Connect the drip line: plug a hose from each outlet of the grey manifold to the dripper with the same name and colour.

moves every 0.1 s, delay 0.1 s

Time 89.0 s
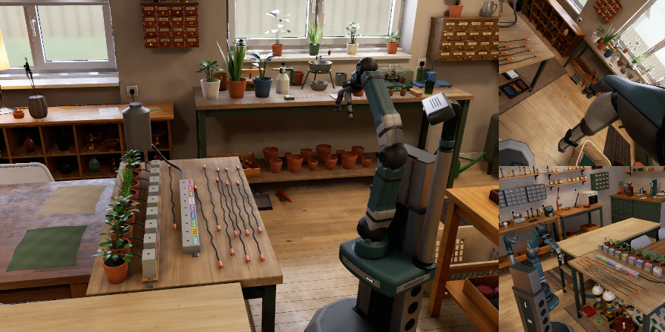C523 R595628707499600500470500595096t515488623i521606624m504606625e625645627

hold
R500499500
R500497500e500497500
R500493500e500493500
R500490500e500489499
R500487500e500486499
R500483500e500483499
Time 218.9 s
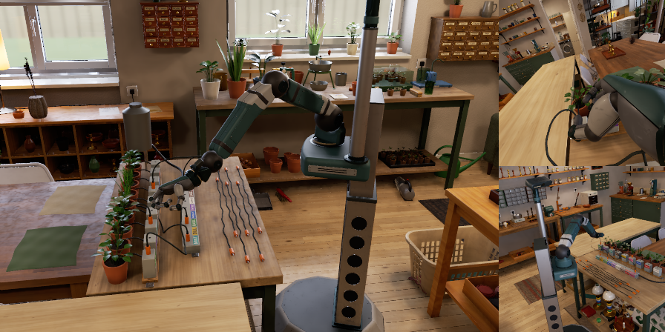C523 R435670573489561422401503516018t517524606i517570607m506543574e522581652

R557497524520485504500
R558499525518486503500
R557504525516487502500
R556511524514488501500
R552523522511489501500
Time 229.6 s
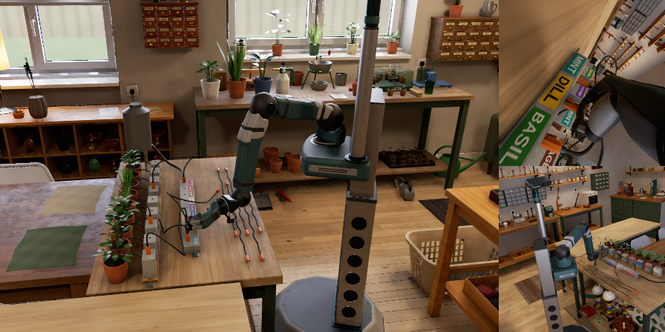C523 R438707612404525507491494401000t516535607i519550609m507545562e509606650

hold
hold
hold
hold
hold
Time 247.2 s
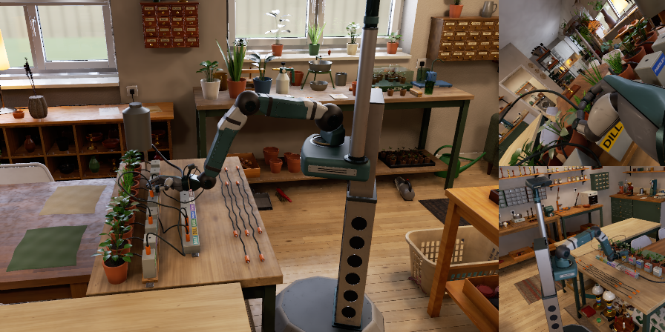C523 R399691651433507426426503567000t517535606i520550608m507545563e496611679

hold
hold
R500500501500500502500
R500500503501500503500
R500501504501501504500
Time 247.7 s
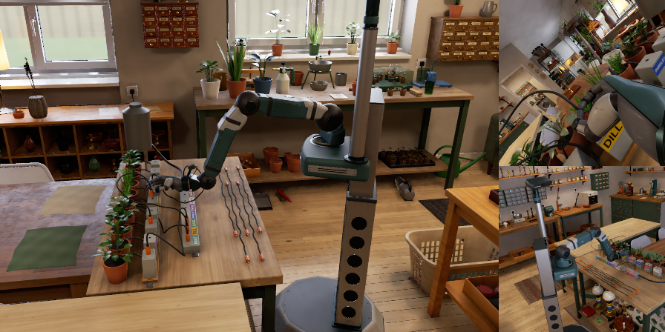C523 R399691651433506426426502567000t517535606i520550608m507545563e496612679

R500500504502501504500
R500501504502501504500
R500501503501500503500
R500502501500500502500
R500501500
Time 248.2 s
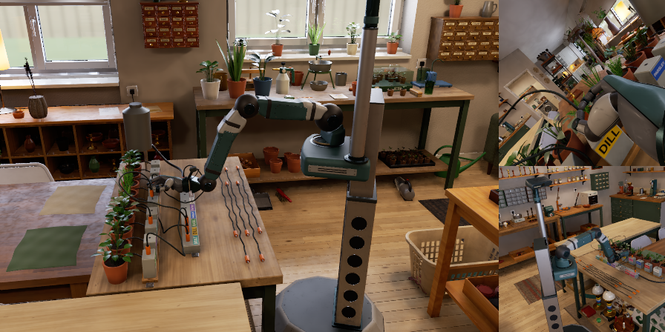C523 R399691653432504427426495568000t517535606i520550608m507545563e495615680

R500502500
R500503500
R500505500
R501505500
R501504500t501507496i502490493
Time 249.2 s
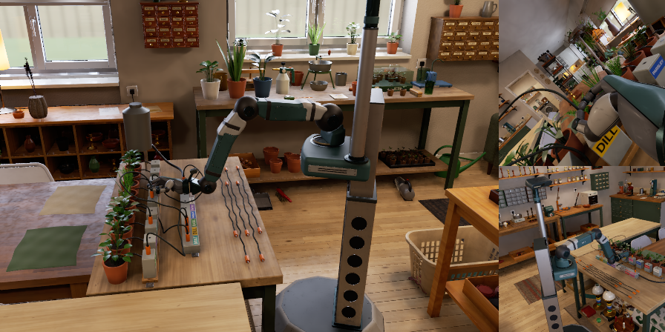C523 R399693653432504427427495568000t517535606i519550608m507545563e495617680

R501507499t502512493i503485489
R502510499t502511493i503486489
R502512499t502510494i503487490
R501514499
R501516500
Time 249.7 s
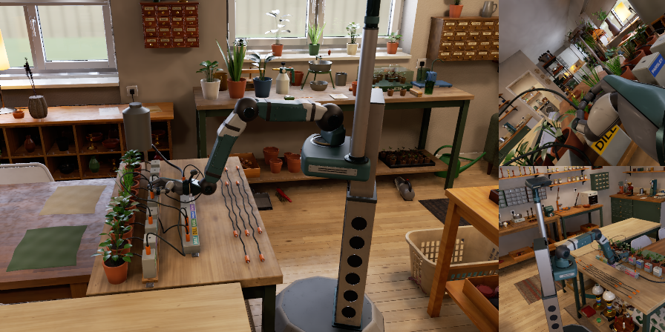C523 R399694653432503426426495568000t518535606i519550608m507545563e495618679

R502515501t499510494i503487490
R502513501t498509495
hold
Ri503488491
hold
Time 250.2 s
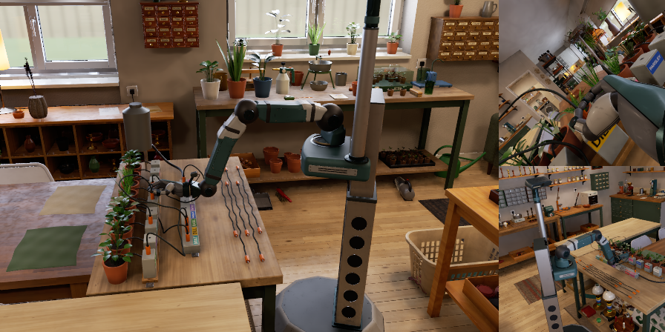C523 R399696653432503427426494568000t521534606i519550609m507545563e494620679

R501508500t498509496
R500502500t497505497i501495494m500500502
R500496501t496496500i499509498m500499507
R503494505t496491501i498519499
R508493509500501500500t497490501i498520500m499499509
R512491513500502500500t498492502i498513501
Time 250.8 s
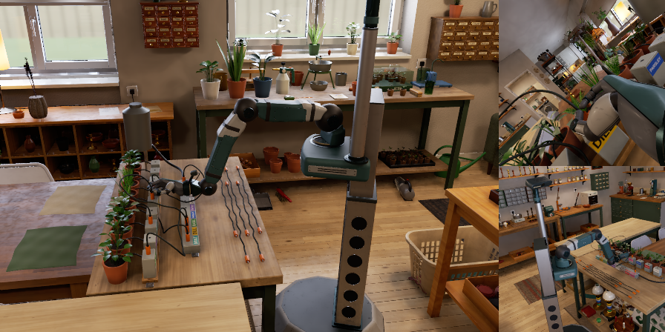C523 R399695654432504427427495568005t518531606i518558607m507544568e495618680

R514487514t499497500i499504500
R509478510501501500500
R504467504502500500500
R501455500503500500500
R500446499504500500500
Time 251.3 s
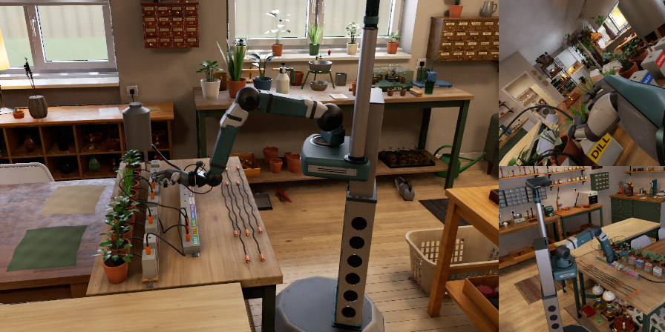C523 R404685659430506429428494570018t517524607i517570607m506543574e497606682

R500440500505500499500
R502438502507500498500
R507443511514501497500
R512452521521502496500
R515468529526502494500
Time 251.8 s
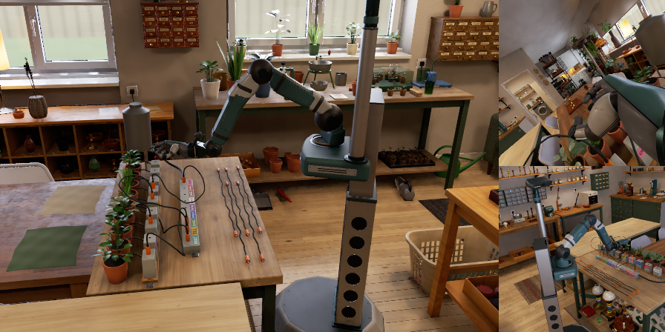C523 R406653663430521432429484569018t517524607i517570607m506543574e514574687

R517482533528502493500
R518491534529501492500
R518494535529500492500
R518494537529499491500
R519495539528499490500
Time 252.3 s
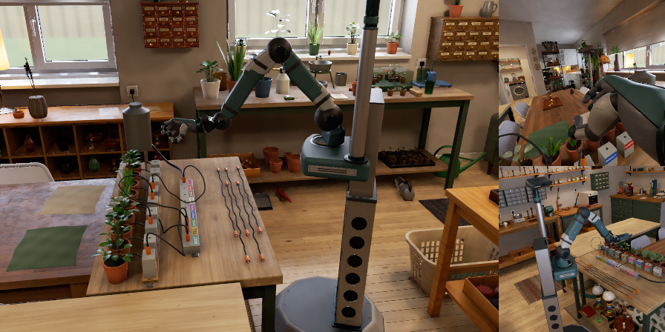C523 R414646679433556452427463558018t517524607i517570607m506543574e527562693

R522496544527499489500
R525496549526499489500
R526497553524500488500
R527498555522500488500
R527499555521500488500
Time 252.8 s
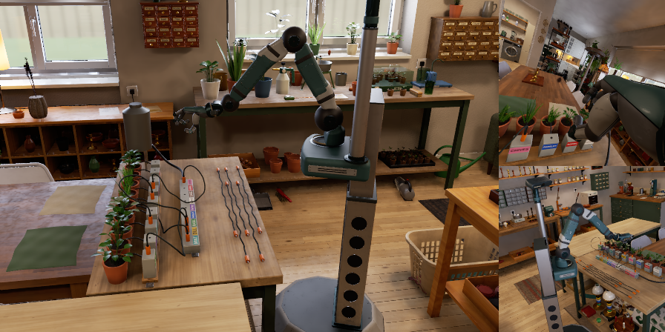C523 R427645704447583485419454536018t517524607i517570607m506543574e541553699

R527500556520500487500
R527501557518500487500
R526502557516500487500
R527506557514501488500
R527510557512502489500
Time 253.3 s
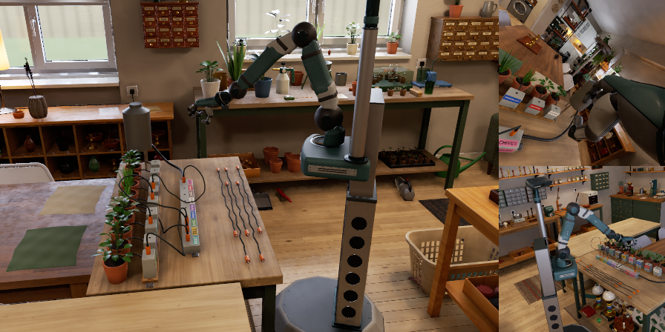C523 R441646734467593515409464521018t517524607i517570607m506543574e550550703

R527517556509504491500
R525524554507504492500
R521535546507503492500
R517546536506501492500
R511556523506498493500
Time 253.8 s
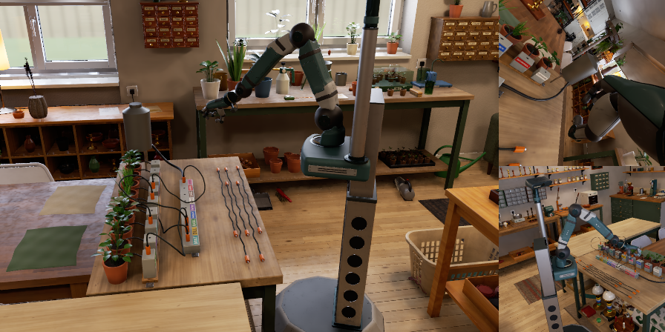C523 R455657761484593532405476521018t517524607i517570607m506543574e547552711

R505561511505496493500
R502563504505495494500
R501563502504494494500
R501559501504494494500
R500554500504495495500
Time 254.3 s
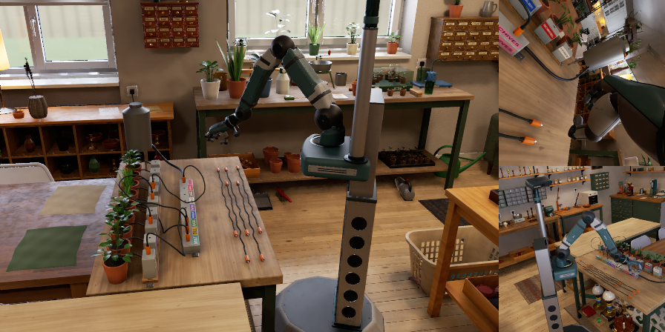C523 R458688768493592540402487512018t517524607i517570607m506543574e529566724

R500547500503496496500
R500542500503496497500
R500535500502497497500
R500528499502497497500
R500521499
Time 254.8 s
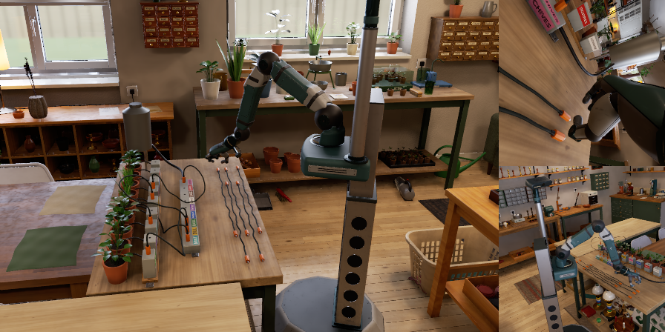C523 R458713768496590544400494504018t517524607i517570607m506543574e516583731

R500515499501498499500
R500508500
hold
hold
hold
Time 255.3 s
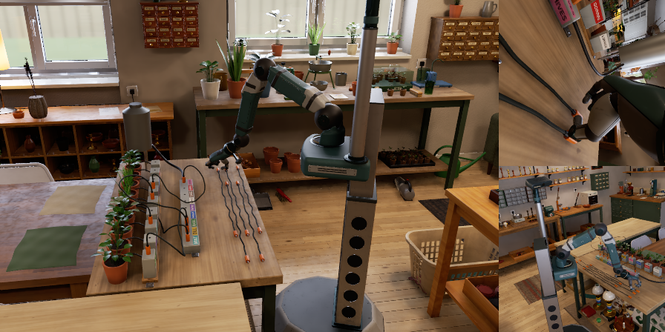C523 R458719768497589545400496501018t517524607i517570607m506543574e514589733

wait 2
R501500500
hold
R500500501500500500500
hold
R500500500
R501501500t501505499i501495500
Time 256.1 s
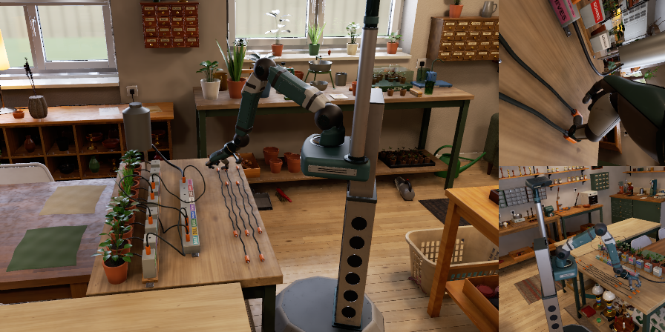C523 R458719768497589546400496501018t517524607i517570607m506543574e514589733

R501508500
R501514500t501504500i501495500
R500513500499501500500t500502500i500495500
R500508500i500495500
R500503500500500500500t500502500i500495500
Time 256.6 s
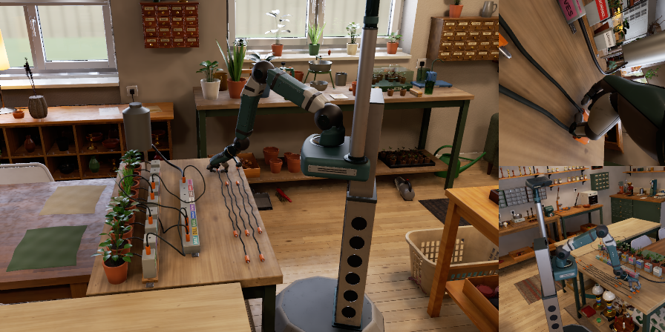C523 R459724768497589545400496502010t517529606i518564608m506543574e512592734

Rt501503500i501495500
Rt501504500i501495500
Rt501504500i501495500
Rt501504500i501495500
Rt501504500i500495500
